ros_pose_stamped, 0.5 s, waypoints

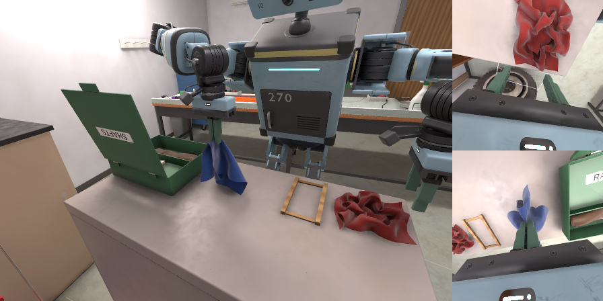R 483 -129 191, 0 0 -100, -4 -100 0, 2. L 424 348 109, 0 0 -100, -100 1 0, 69. Base. Camera 943 169 420, -78 -45 -44, -48 88 -5
right_pose: {position: {x: 0.4832, y: -0.1294, z: 0.1911}, orientation: {x: 1.000, y: -0.022, z: 0.000, w: 0.001}}
right_gripper: {position: 0.0022}
left_pose: {position: {x: 0.4236, y: 0.3481, z: 0.1090}, orientation: {x: -0.703, y: 0.711, z: 0.002, w: 0.000}}
left_gripper: {position: 0.0685}
base: {forward: 0.0000, left: 0.0000, turn_left: 0.000}

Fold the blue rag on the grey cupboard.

right_pose: {position: {x: 0.4836, y: -0.1539, z: 0.2044}, orientation: {x: 1.000, y: 0.002, z: 0.000, w: 0.000}}
right_gripper: {position: 0.0000}
left_pose: {position: {x: 0.4236, y: 0.3481, z: 0.1090}, orientation: {x: -0.704, y: 0.710, z: 0.002, w: 0.001}}
base: {forward: 0.0000, left: -0.0003, turn_left: 0.000}
